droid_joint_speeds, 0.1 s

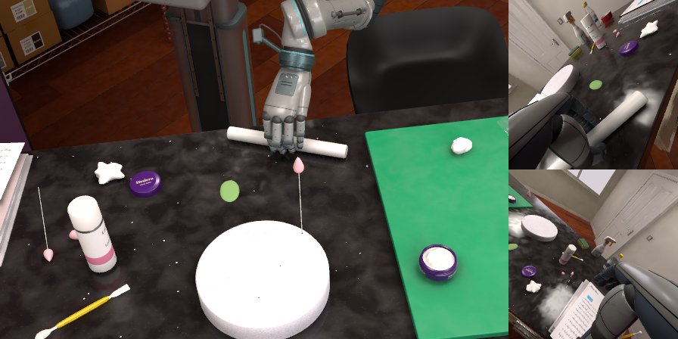R joints 151 9 42 67 -10 -69 26, 599 0 1208, 0 0 -100, 89 46 0, 93, tips 15 -10 122, 21 103 119, 4 105 123, -13 105 119, -28 101 98. L joints 159 123 41 121 35 97 158, 452 430 919, 1 0 -100, -100 1 -1, 29, tips 15 -25 122, 21 -69 123, 4 -69 123, -13 -66 120, -28 -63 108. Torso joints 747. Camera 1374 834 1834, -64 -32 -70, -37 93 -9

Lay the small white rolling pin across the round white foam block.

[0.00, 0.00, 0.00, 0.00, 0.00, 0.00, 0.00, 0.00, 0.000, 0.000, 0.000, 0.000, 0.000, 0.000, 0.000, 0.000, 0.000, 0.000, 0.000, 0.000, 0.000, 0.000, 0.000, 0.00, 0.00, 0.00, 0.00, 0.00, 0.00, 0.00, 0.79, 0.000, -0.012, 0.000, 0.000, 0.017, 0.000, 0.000, 0.017, 0.000, 0.000, 0.023, 0.000, -0.002, 0.029, 0.001, 0.000]
